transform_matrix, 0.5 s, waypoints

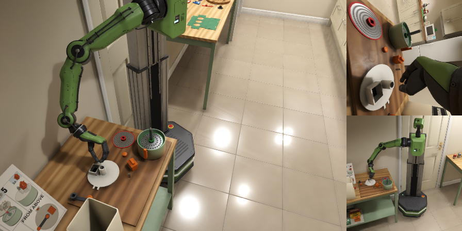R 227 -629 115, 50 -35 -79, 58 81 0, 6, tips 15 35 124, 21 56 125, 4 57 125, -12 52 122. Base. Camera 909 -926 1035, -47 55 -69, 74 67 2
matrix: -0.644 0.580 0.499 0.227 0.462 0.814 -0.352 -0.629 -0.610 0.004 -0.792 0.115; gripper: 0.006; thumb: 0.015 0.035 0.124; index: 0.021 0.056 0.125; middle: 0.004 0.057 0.125; ring: -0.012 0.052 0.122
base: 0.000 0.000 0.000

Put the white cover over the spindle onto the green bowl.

matrix: -0.619 0.641 0.454 0.233 0.553 0.766 -0.327 -0.633 -0.557 0.049 -0.829 0.121; gripper: 0.038; thumb: 0.015 0.016 0.124; index: 0.021 0.080 0.126; middle: 0.004 0.074 0.125; ring: -0.012 0.074 0.122
